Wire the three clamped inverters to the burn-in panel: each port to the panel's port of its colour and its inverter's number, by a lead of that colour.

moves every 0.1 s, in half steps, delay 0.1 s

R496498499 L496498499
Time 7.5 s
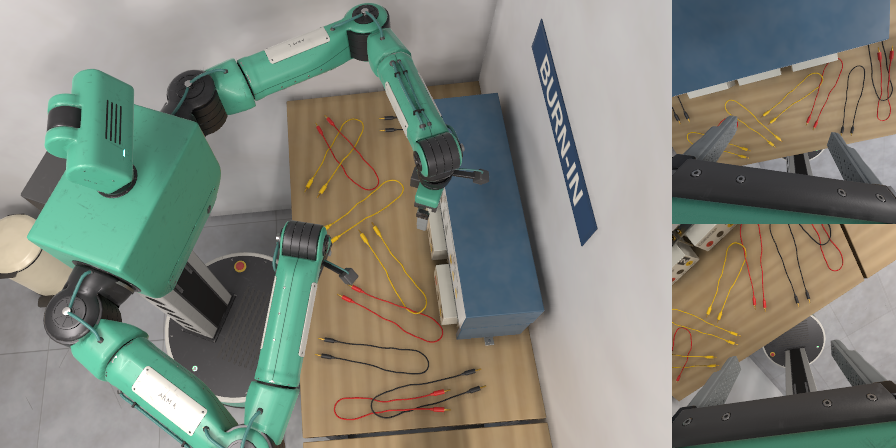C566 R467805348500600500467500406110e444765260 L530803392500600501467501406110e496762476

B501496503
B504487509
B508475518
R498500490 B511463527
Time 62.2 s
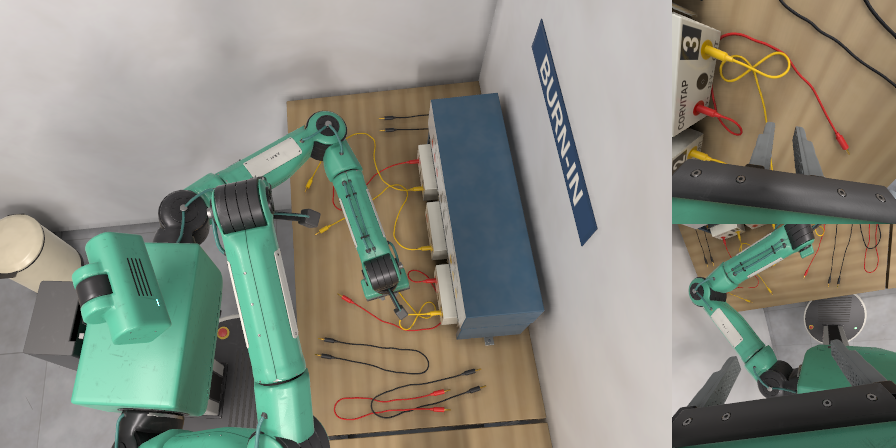C566 R453744354498597525508526404110e465736260 L503882360505600505401505489023e469818443

L437498459499582525500e524494470
L437498459495582524500
L438498461493580524500
L436500461491578525500
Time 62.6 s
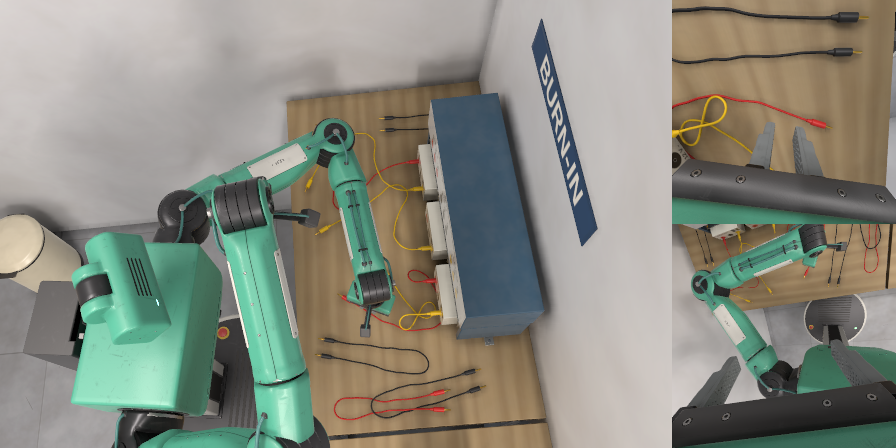C566 R453744354498597526508526404110e465735260 L490882352489599505414488549023e474818437

L436498461487578525500
L438498461483576524500
L438498461481576525500e517514465
L443504464479576525500e515518466
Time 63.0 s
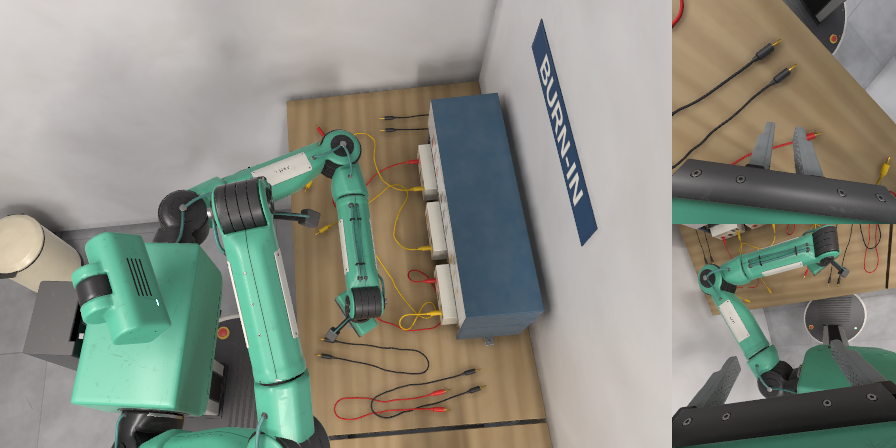C566 R453744354498597525508526404110e465736260 L477882343474596506458483589023e477821430

L449512466477574526500e511524469
L459524474476564522500
L474534483481548517500
L486532491488528509500
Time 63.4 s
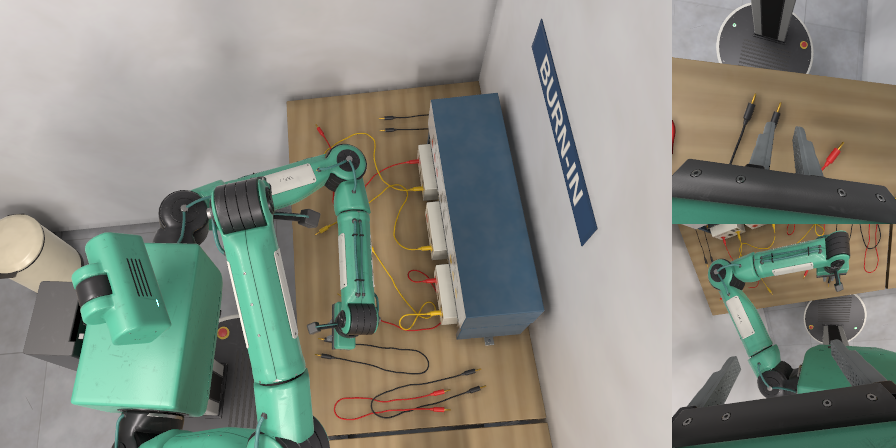C566 R453744354498597525508526404110e465736260 L467886337461592508510496599023e479827424

L493524495495512503500
L496512499
L498504498
hold
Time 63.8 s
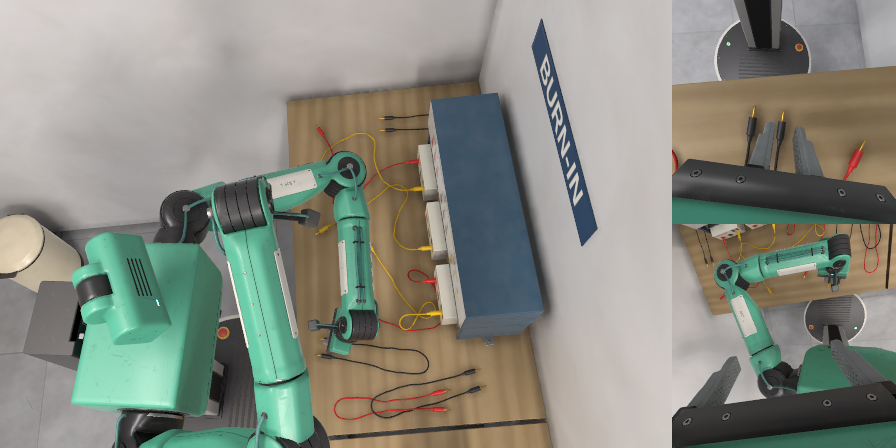C566 R453744354498597525508526404110e465736260 L466891337458591508519500598023e478829423

hold
L500512498500498500500
L499528496500496500500
L497540497
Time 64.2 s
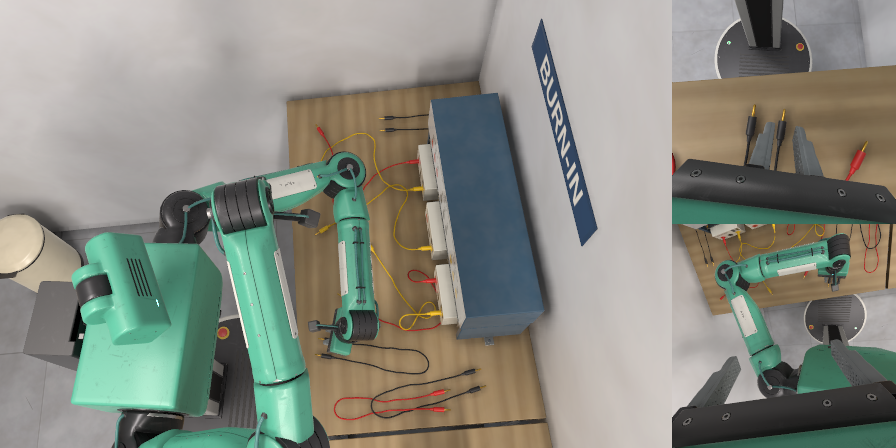C566 R453744354498597525508526404110e465736260 L466894336458591507517500598023e478831423

L498546498
L500536498
L500520498500500498477
hold
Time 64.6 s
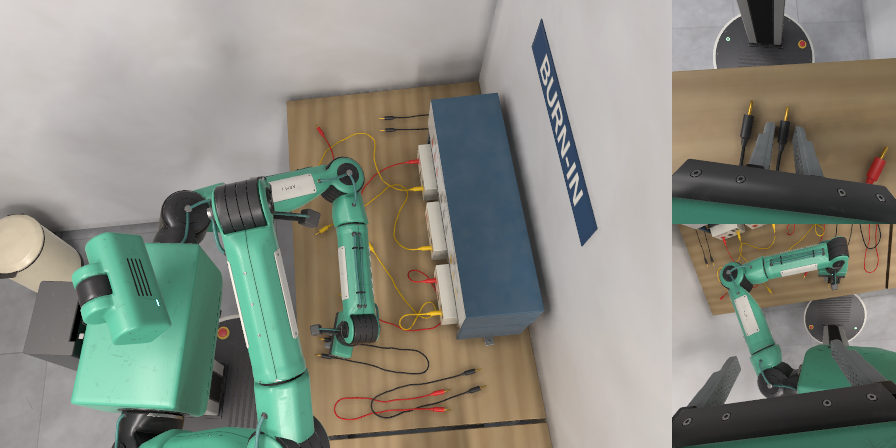C566 R453744354498597525508526404110e465736260 L466902336458591507517500599023e476835422

L498502498
hold
L497500497
L497494497500498500500
L498484498502494500500
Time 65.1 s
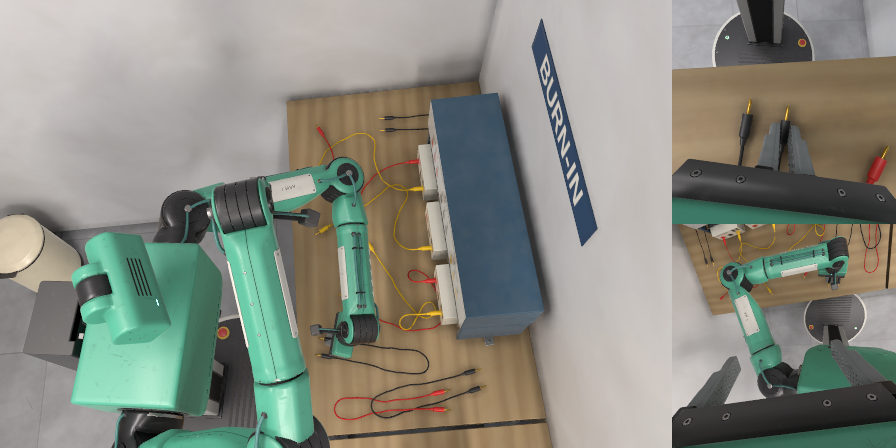C566 R453744354498597525508526404110e465736260 L466902336459591507517500599011e477835422

L505468503507482494500
L513458505514468489500e507468513
L523454511520448481500
L530456516525430476500
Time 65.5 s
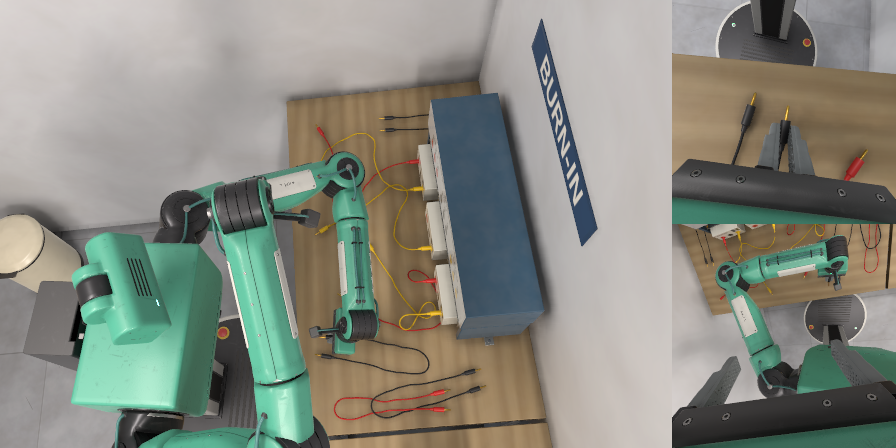C566 R453744354498597526508526404110e465735260 L469894338465593506492490599011e477829425

L535458517525424476500
L537462516523422474500
L539470520519420475500
L542480521515420474500
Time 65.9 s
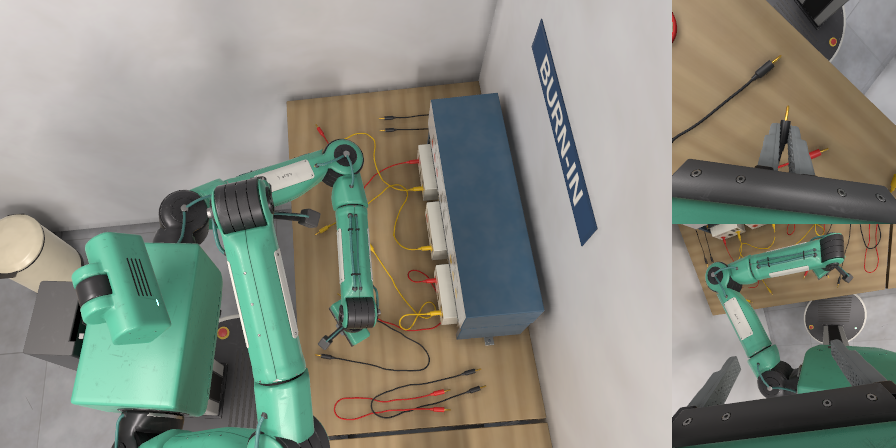C566 R453744354498597526508526404110e465736260 L478886342480598506436482575011e477823430

L548488524513420475500e491486523
L550496523511420475500e491490523
L553500525507418476500e487498523
L553498525502416475500e484502522
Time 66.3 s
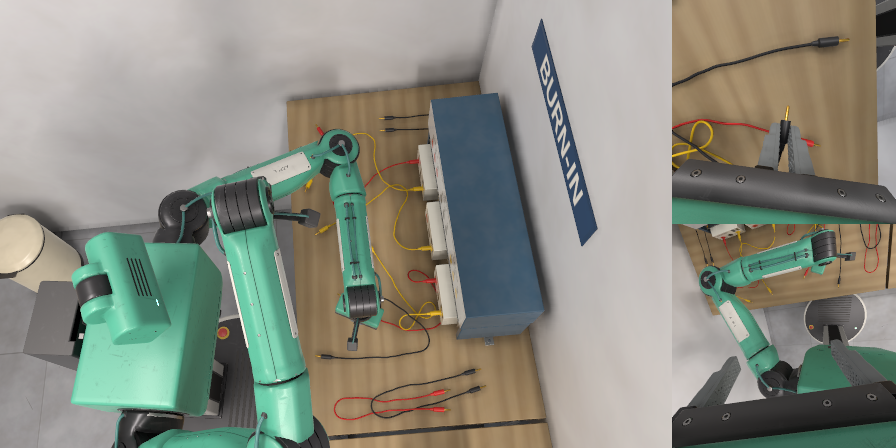C566 R453744354498597525508526404110e465736260 L489885348496600505403494523011e474822435

L551498525499416476500e484504520
L550498523496416474500e484508520
L553498525492416475500e484510518
L551498525490418476500
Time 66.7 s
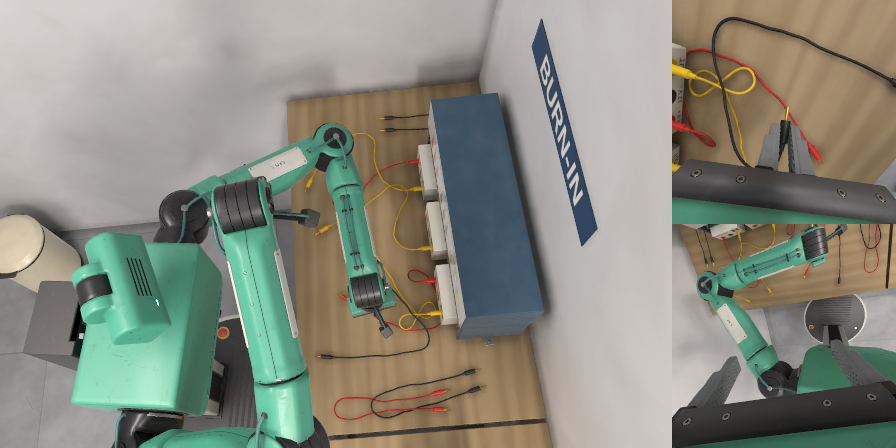C566 R453744354498597525508526404110e465736260 L501885354512599505409512460011e470823440

L551498525486420476500
L550498523484422475500
L550500523480422476500
L552502523476422477500
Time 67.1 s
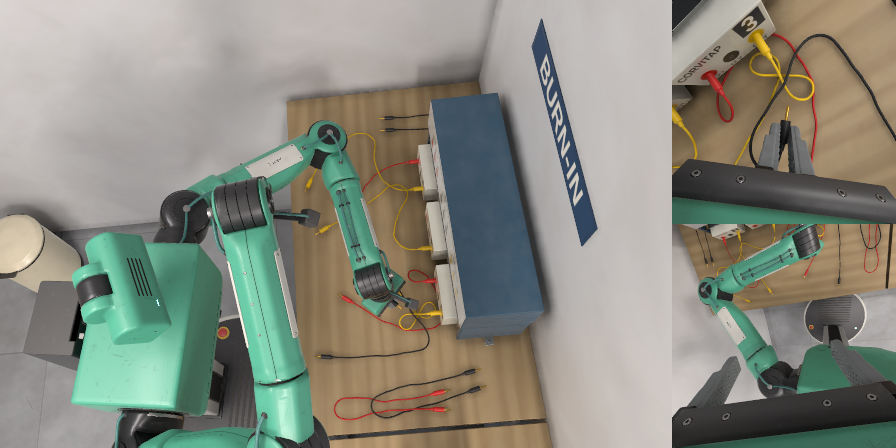C566 R453744354498597525508526404110e465736260 L512885359527596504451517415011e466827444

L552516519474426477500e481526508
L549530516475434479500
L543538511480448484500
L538540504485464489500
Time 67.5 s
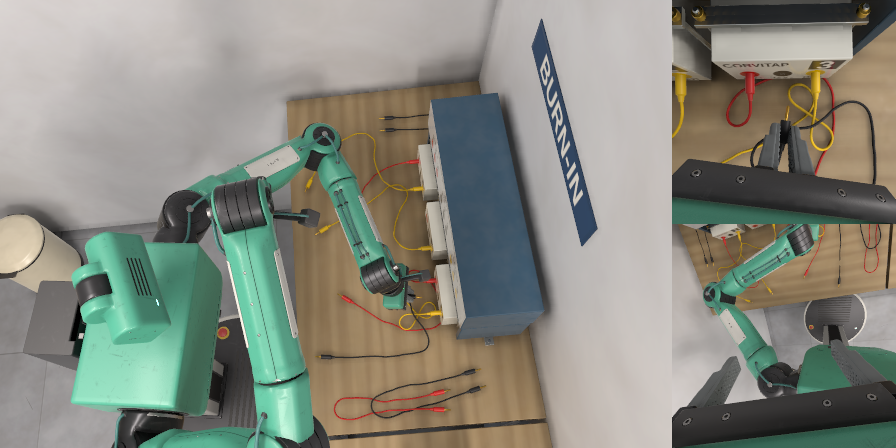C566 R453744354498597525508526404110e465736260 L523891363539592504499504400011e462834444

L529526500492480492500
L516510498497492495500
L506500499
L500498498500500500500
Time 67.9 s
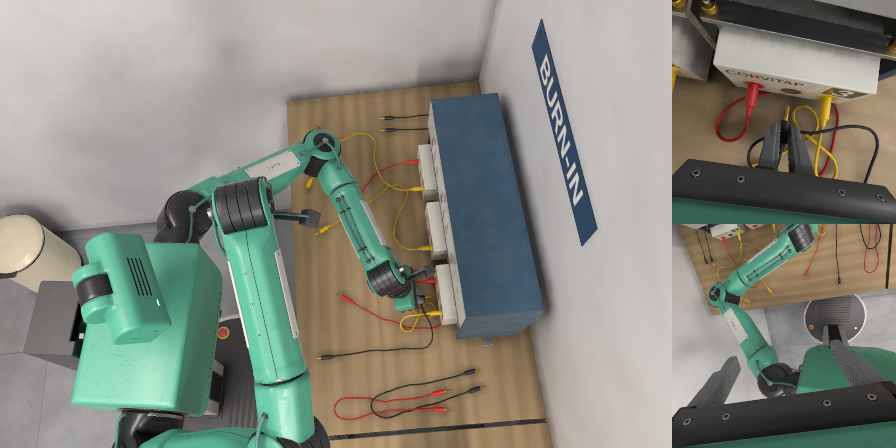C566 R453744354498597526508526404110e465736260 L528895364542591504508500400011e462837443

L498498498
hold
L500498498
L508498498
L516498498
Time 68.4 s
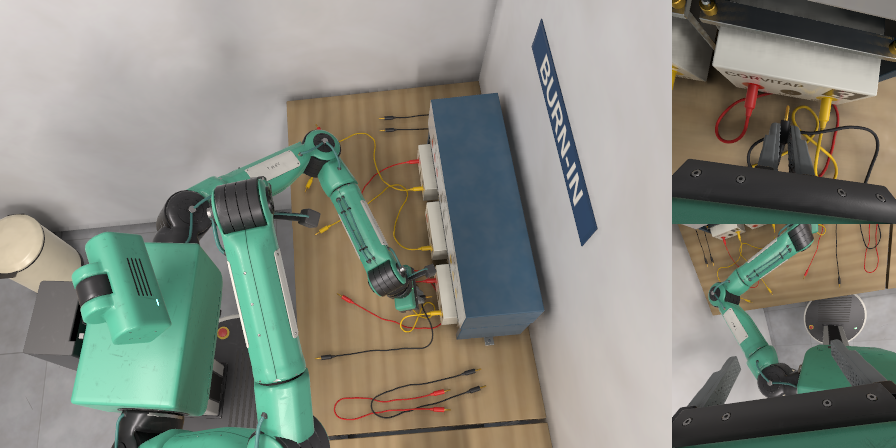C566 R453744354498597525508526404110e465736260 L529895364542591504508500400011e462837443

L518498500
L516498500500500500500
L518496498
L522496499
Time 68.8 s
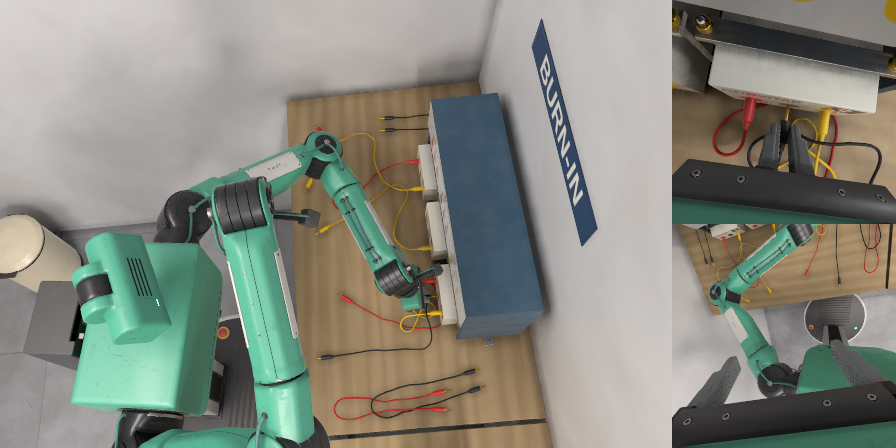C566 R453744354498597525508526404110e465736260 L533895364542591503508500400011e463837441

L527496500
L533498501e514492489
L527496500
L516496500
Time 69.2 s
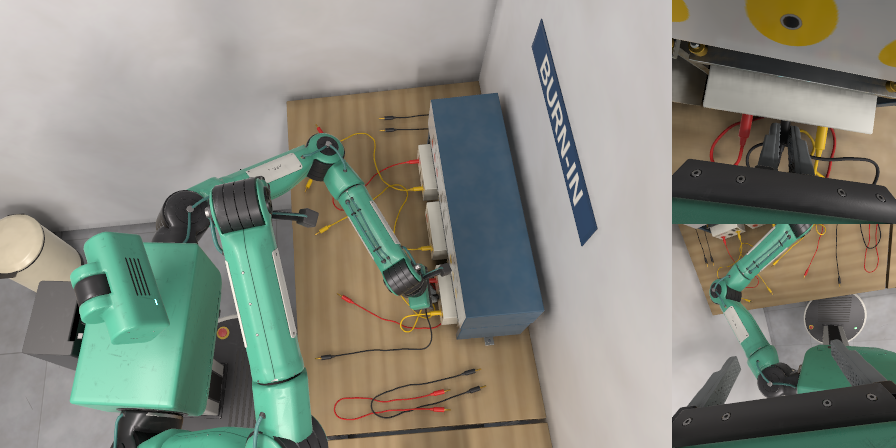C566 R452744354498597525508526404110e465736260 L537895364540592504508500400011e465836439

L504496499
L494496499
L493496497
L493496497
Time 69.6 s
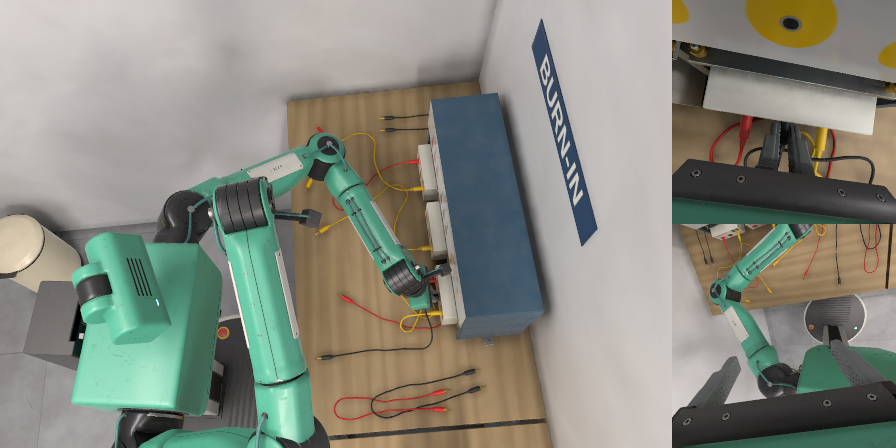C566 R453744354498597525507526404110e465736260 L537895364542591504508500400011e465836440

hold
hold
L493496497500500500517
hold
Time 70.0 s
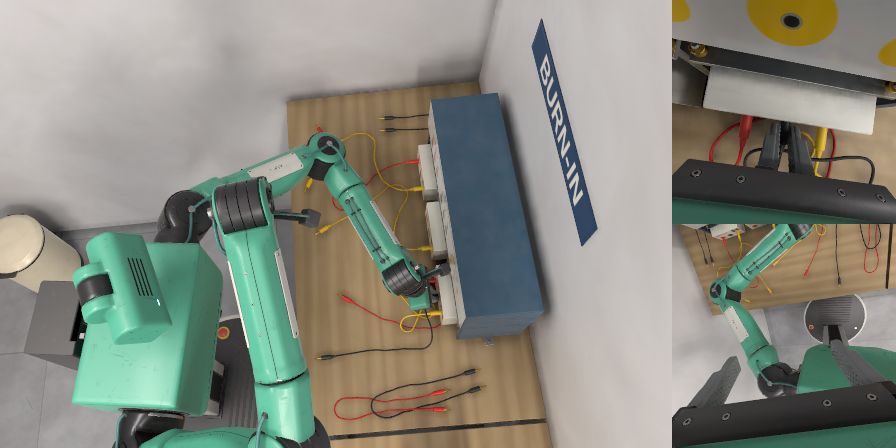C566 R453744354498597525508526404110e465736260 L537895364542591503508500400019e465836440

hold
hold
hold
L496492499
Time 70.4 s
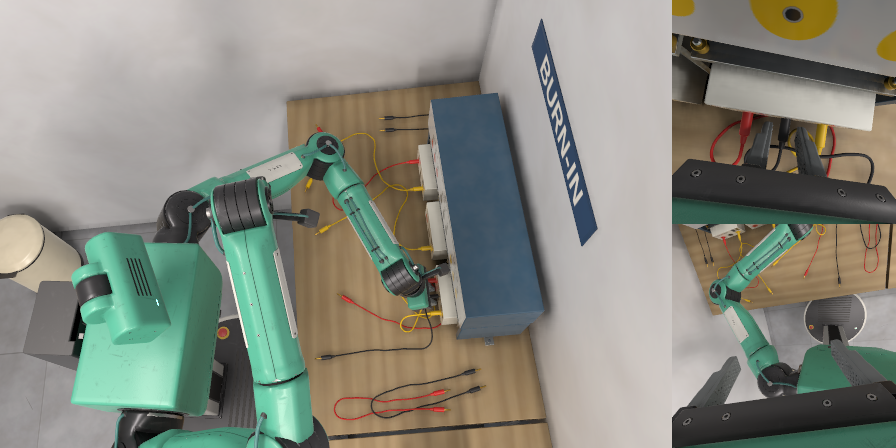C566 R453744354498597525508526404110e465736260 L536895364542591503508500400028e465836440

L491480496
L478464495500498500497
L467452489500496500495
L466450469500494500500
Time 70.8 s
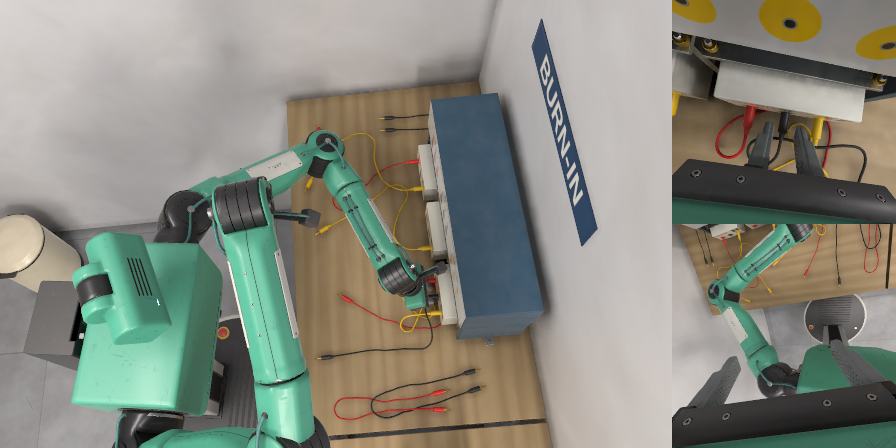C566 R452744354498597525508526404110e465736260 L531887363542591504510500401023e464834442

L473456445500492500500
L487472415500490502500e546506432
L501488395502490502500e557510407
L509498385502490500500e554512395
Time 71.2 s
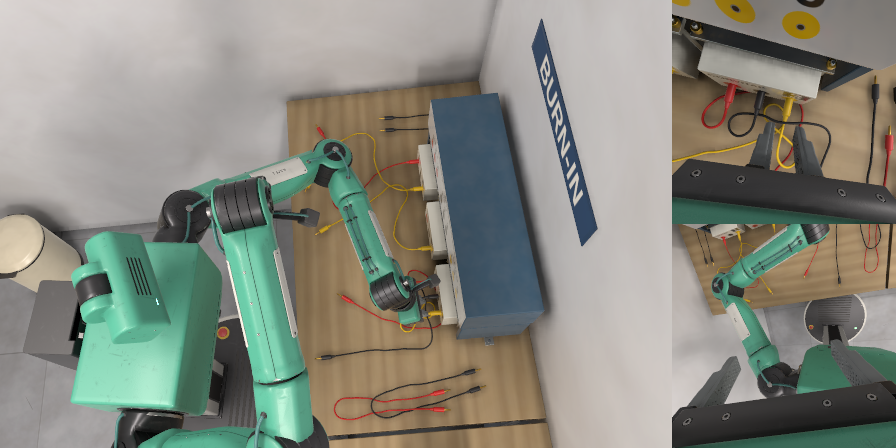C566 R453744354498597525508526404110e465736260 L530882347541591507517500401023e473835428

L511498385500490498500e547512391
L511496387500492498500e540510386
L514498392500492500500e532508388
L533502412500492500500e525500402
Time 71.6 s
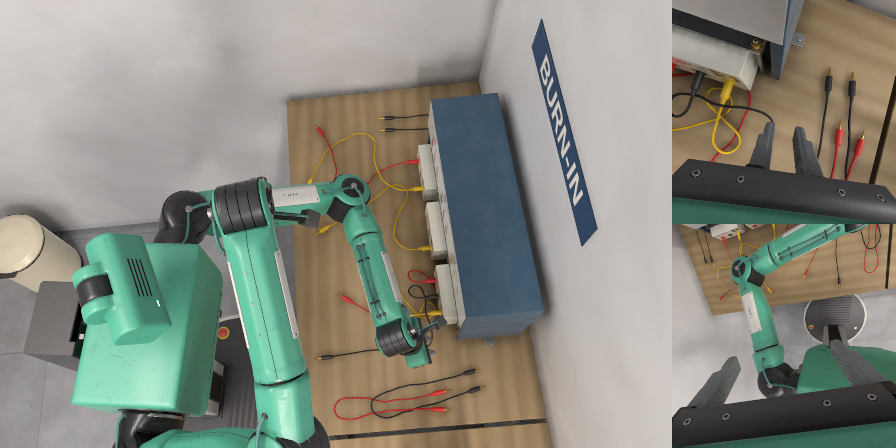C566 R453744354498597525508526404110e465735260 L533882322541591510524500403023e482837404

L554506439e517494422
L579510470500498498500e513490442
L593514495e511488457
L584522508
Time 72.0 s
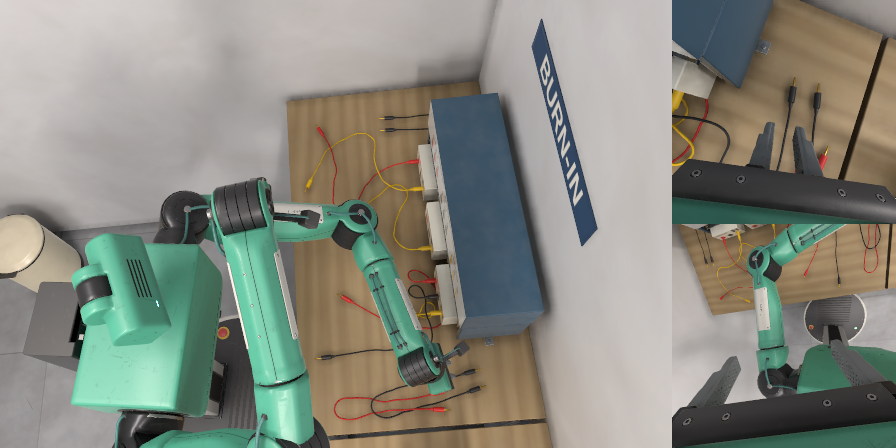C566 R453744353498597526508526404110e465736260 L549885314540591512526501404023e485835390

L563526508
L534526505
L513518503
L502510502
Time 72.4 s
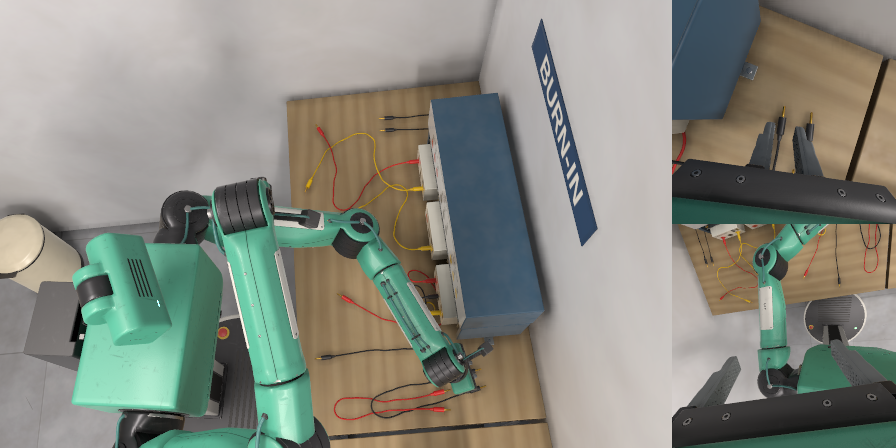C566 R453744353498597526508526404110e465735260 L558891315540591511526500403023e485836386

L498502502
hold
hold
hold
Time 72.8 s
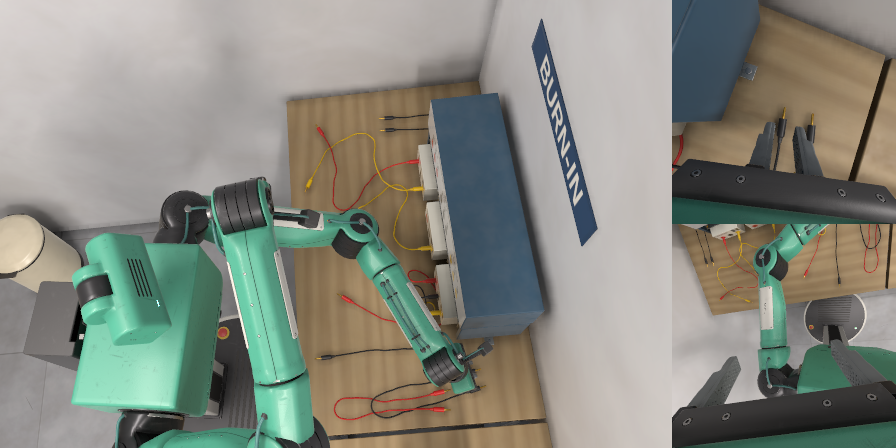C566 R453744354498597526508526404110e465735260 L558891315541591511526500403023e485836387

hold
hold
L498498500
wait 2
L500512502
L502526502500498500500
L502540502
L500544500
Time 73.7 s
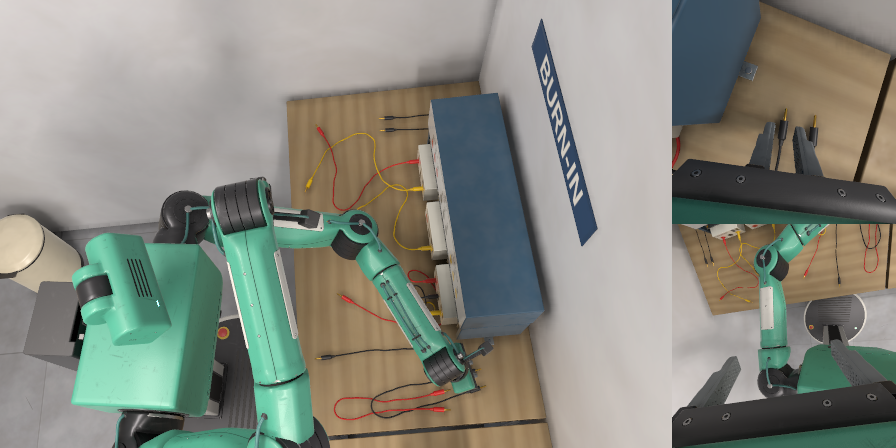C566 R453744354498597526508526404110e465736260 L559895316541591511527500404023e484839385

L498534500
L498520498500500500477
hold
hold
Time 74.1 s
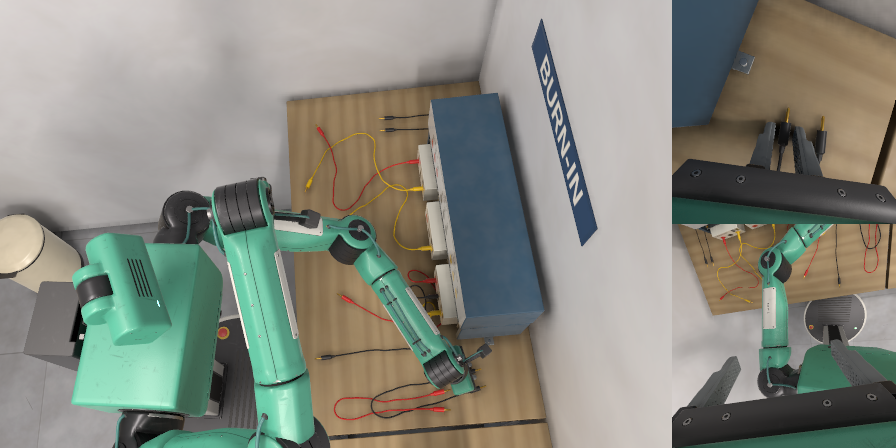C566 R452744354498597526508526404110e465735260 L559902316540591512527500404011e483841384

hold
hold
L498494498e504490499
L494484499
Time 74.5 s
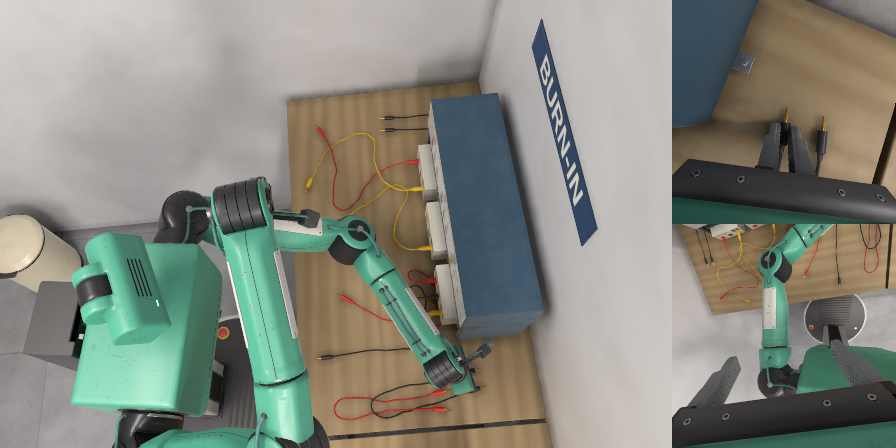C566 R453744354498597526508526404110e465736260 L559902316540591512527500404011e484840384

L479468499
L458456497
L431448495
L411448496
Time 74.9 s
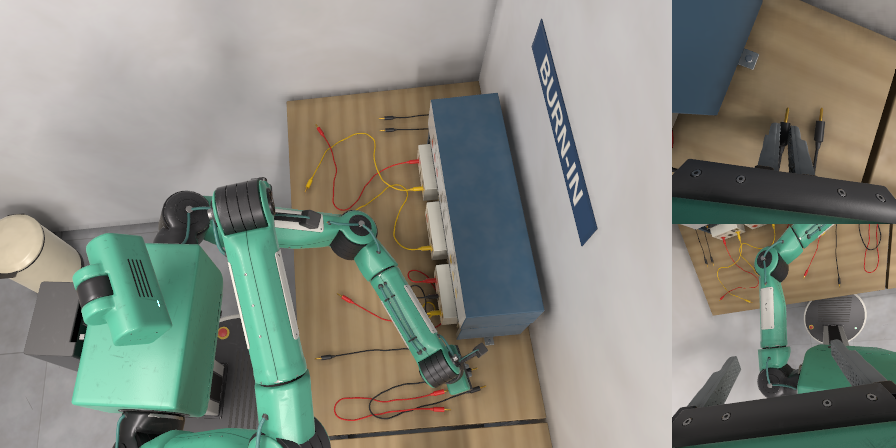C566 R453744353498597526508526404110e465735260 L553895315541591511527500404011e484839390

L407454507e496498544
L416462525500502500500
L438474559500504502500
L456486588500504502500
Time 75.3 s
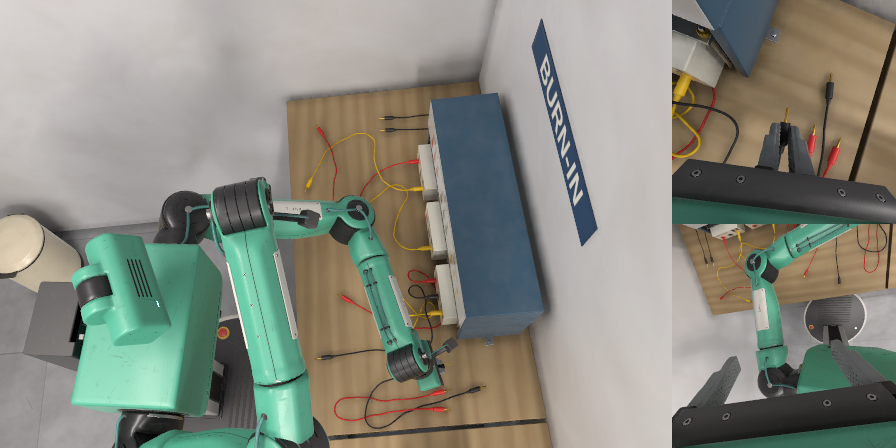C566 R453744353498597526508526404110e465736260 L534886319541590510525499403011e482839403

L469496606500504502500e469494606
L475500614500506500500e461488609
L478498618500506500500e454484611
L477498616500506500500e446484607
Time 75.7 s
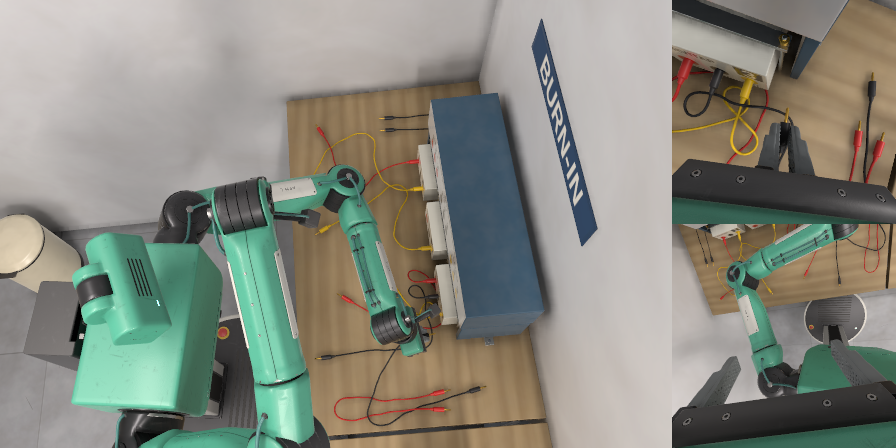C566 R453744354498597526508526404110e465736260 L528885342541591508521499402011e473837427

L479498616500506500500e440480604
L479498616500506500500e434474599
L477498616502506500500
L477498616502506500500
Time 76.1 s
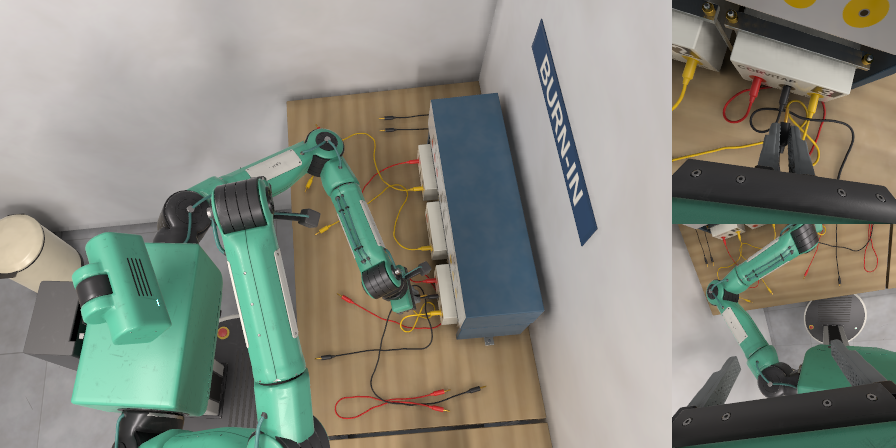C566 R453744354498597526508526404110e465736260 L523885367542591506517499401011e458831450

L477498614500506502500
L479500614500506502500
L480500611500506500500e419456566
L485504604500506500500
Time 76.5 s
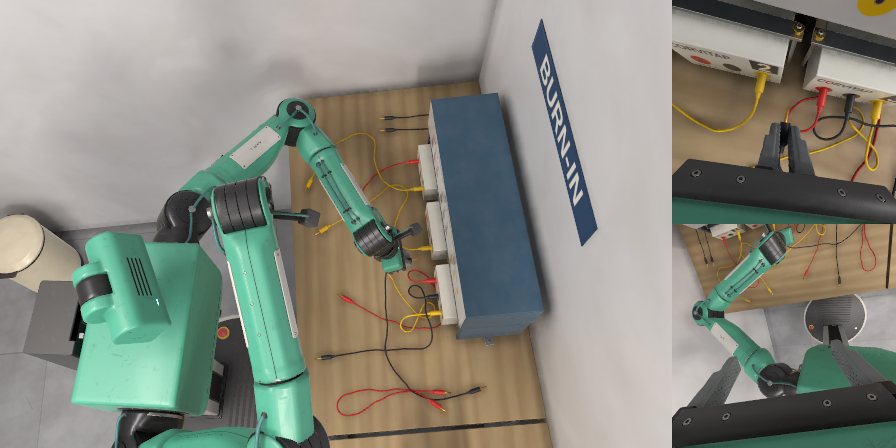C566 R453744354498597526508526404110e465736260 L519885393541591505512500401011e440823466

L496518583
L511534557502504500500
L525538529
L531536509
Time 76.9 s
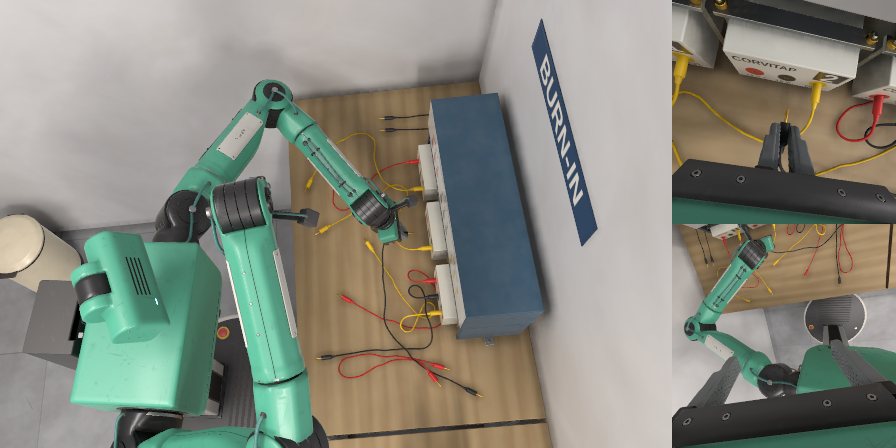C566 R452744354498597525508526404110e465736260 L519890409541591504509500400011e433821470

L525522501
L514508499
hold
L500498498
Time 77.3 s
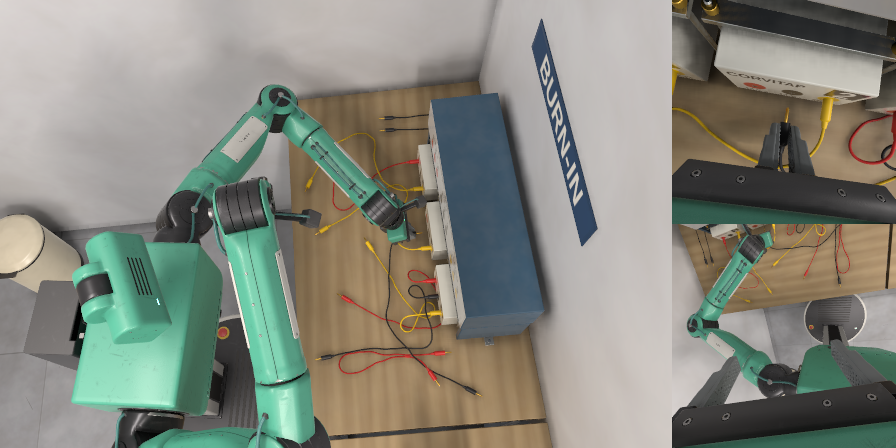C566 R453744354498597526508526404110e465736260 L524895410541591504509500400011e435823469

hold
hold
hold
hold
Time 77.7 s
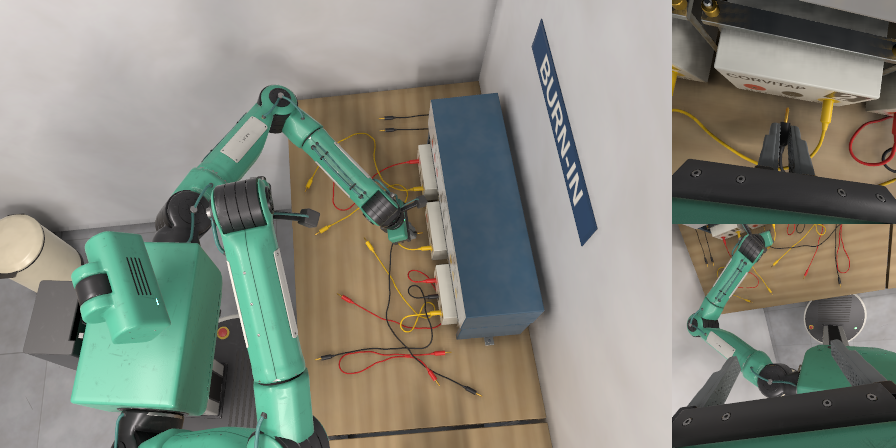C566 R453744354498597525508526404110e465736260 L525895410542591504509500400011e435823469

L497496497
hold
hold
hold
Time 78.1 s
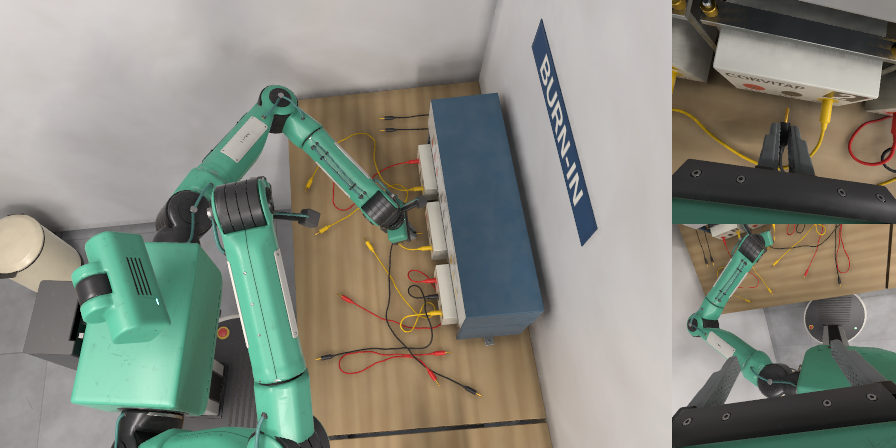C566 R453744354498597525508526404110e465736260 L524895410542591504509500400011e435823469

hold
L500496498
L507496496
L516496496
L518496498
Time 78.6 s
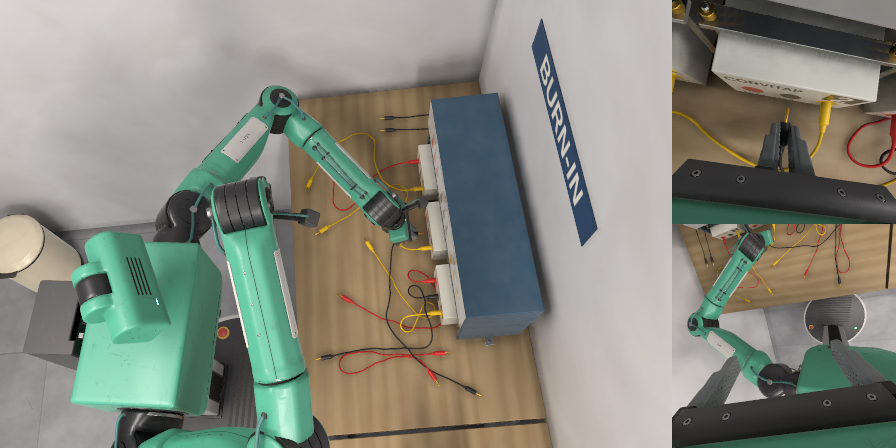C566 R453744354498597525508526404110e465736260 L526895409541591504509500400011e437824468

L518496500
L518496500
L523498501
L529498500
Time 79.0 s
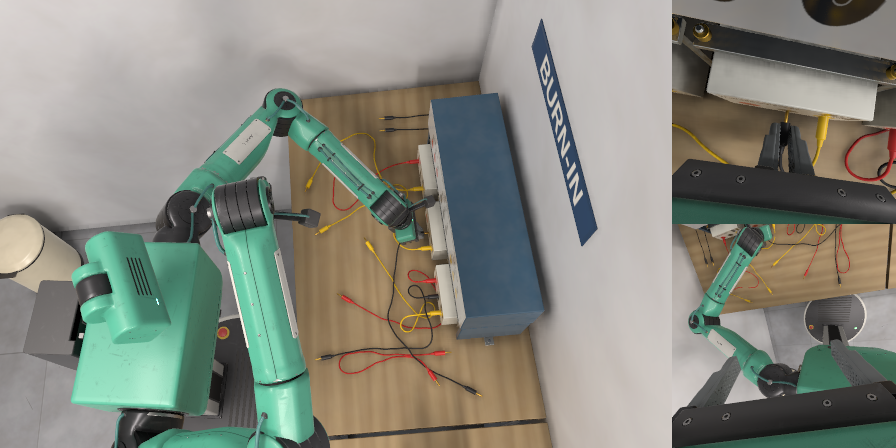C566 R452744354498597525508526404110e465736260 L531895410541591504509500400011e439825466

L533496501
L527496500500502498500
hold
L504496499e500494502
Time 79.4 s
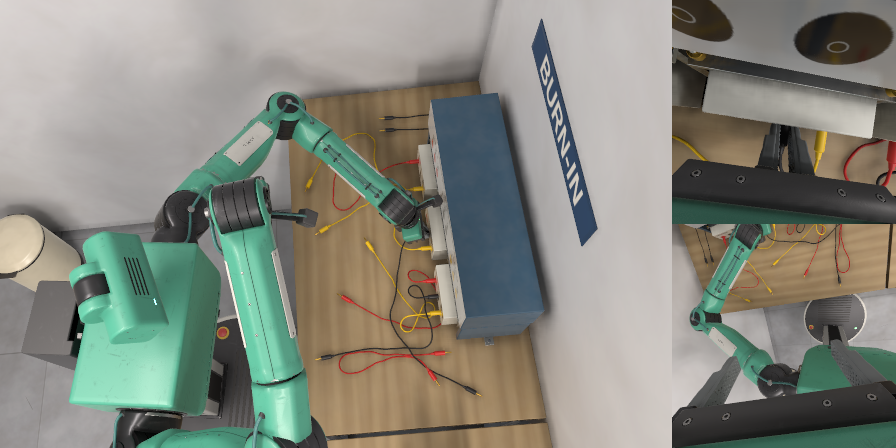C566 R452744354498597525508526404110e465736260 L533895410539592503508500400011e441825465

L496496499
L493496497
hold
hold
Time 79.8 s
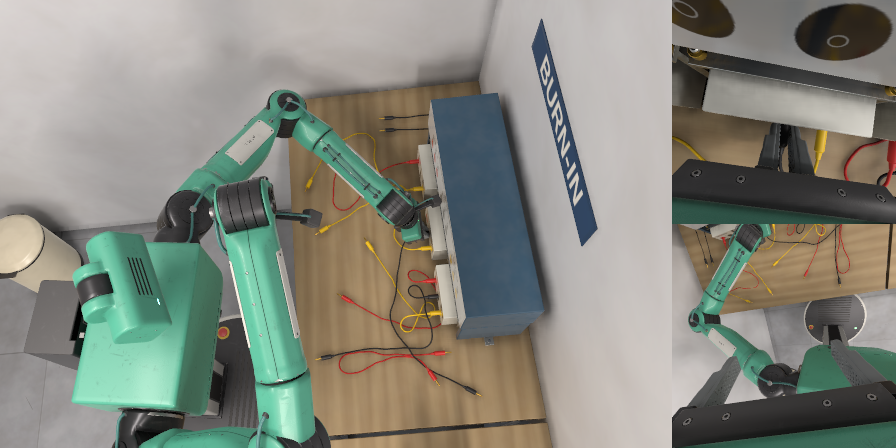C566 R453744354498597525508526404110e465736260 L533895410541591504508500400011e441824466

hold
L495496497500500500517
hold
L495496497
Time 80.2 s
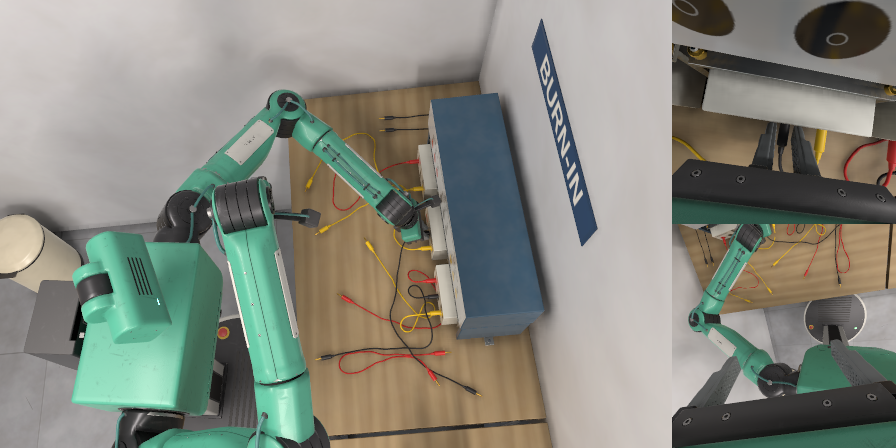C566 R453744354498597526508526404110e465736260 L533895410541591503508500400028e441824466

hold
L498496498
L496490499
L489480498
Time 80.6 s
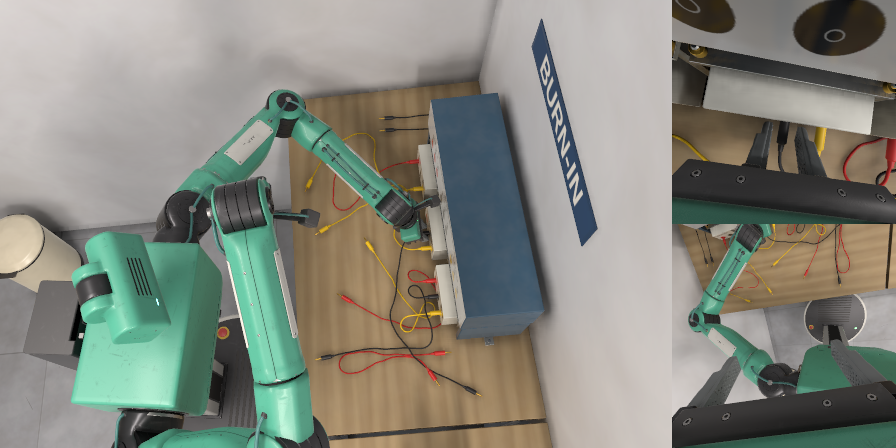C566 R453744354498597525508526404110e465736260 L533894410541591503508500400028e440824466

L476464495500500500497
L466450487
L465450465
L472458441
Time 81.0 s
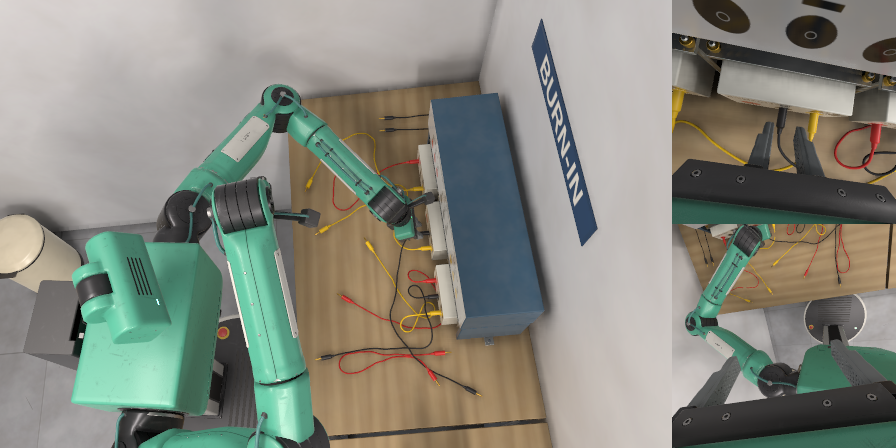C566 R452744354498597525508526404110e465736260 L527885407541591503508500400025e438821468

L486474413
L500490393e567522452
L508498381500502500497
L510498381
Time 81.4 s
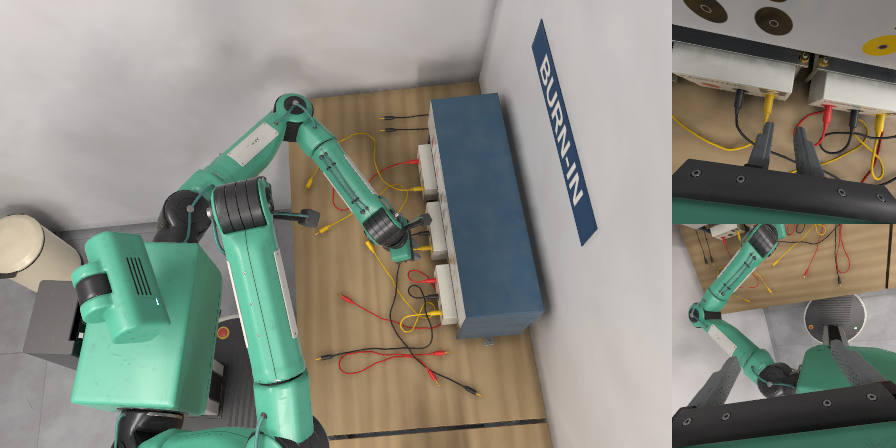C566 R453744354498597525508526404110e465736260 L527882385541591503508500400022e450825459

L506496382
L506496382e572526418
L508498381e568524413
L508498381e564520410
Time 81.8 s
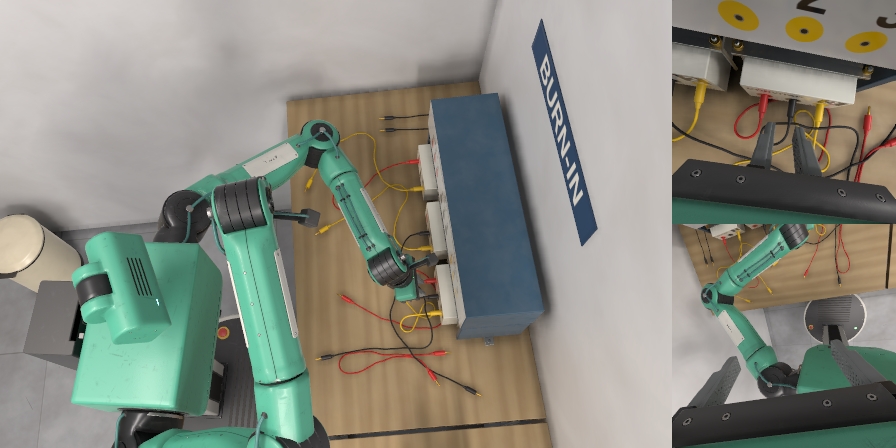C566 R452744354498597525508526404110e465736260 L529882360542591503508500400022e466832441

L508498381e558518405
L511498385e552516402
L515504396e543514408
L523510411500502498500e534512416
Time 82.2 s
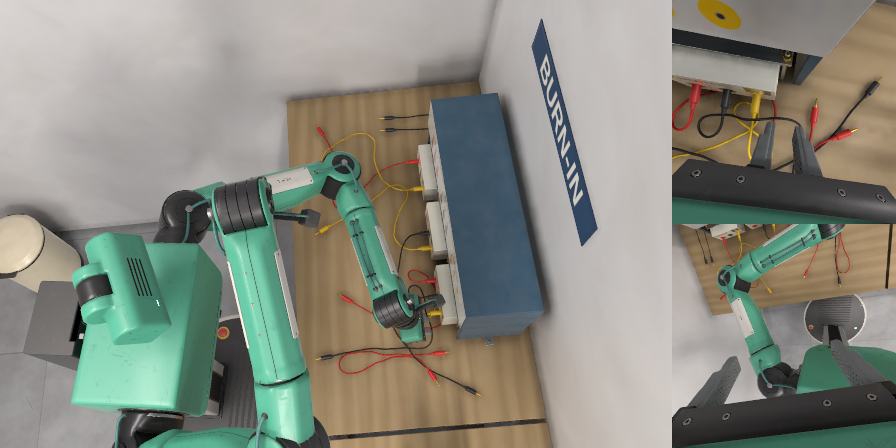C566 R453744354498597525508526404110e465735260 L532883335541591503508500400022e477835420

L532524441e519512440
L532534470
L521532491
L508522500
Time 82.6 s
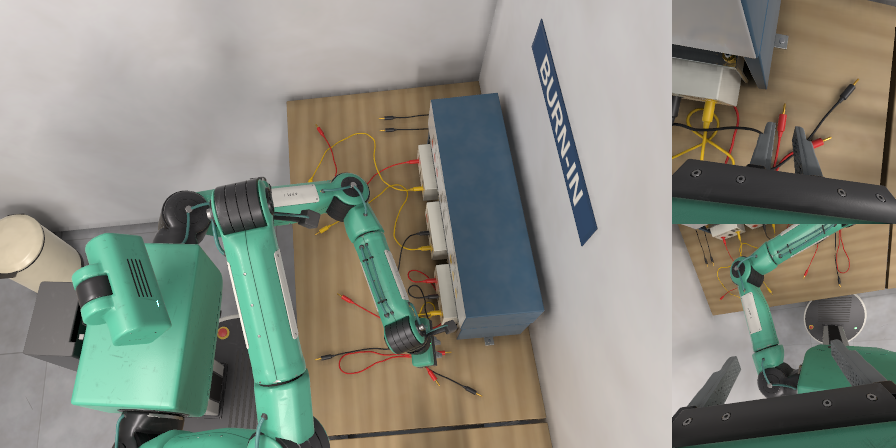C566 R453744354498597526508526404110e465735260 L538889327542591503507500400022e480838411

L500510502
L498502498
hold
hold
L502512500
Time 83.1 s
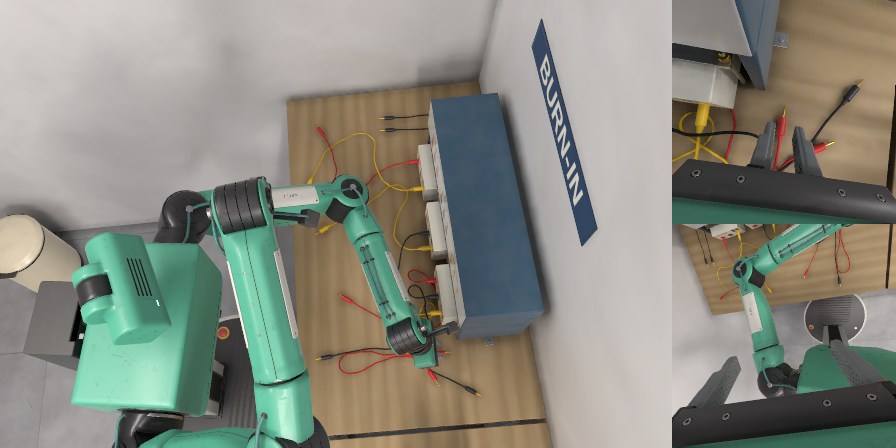C566 R453744354498597526508526404110e465735260 L539891327542591503507500400022e480838411

L504526499500498500500
L502540500
L500544500
L500534500
